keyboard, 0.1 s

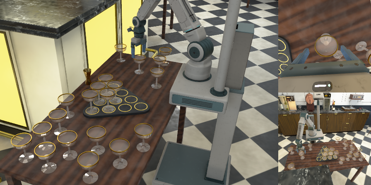R 5 867 1843, -1 100 0, 62 0 78, 105. Base. Camera 1015, 1 54 84, 100 -1 0

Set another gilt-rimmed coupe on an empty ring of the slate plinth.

-
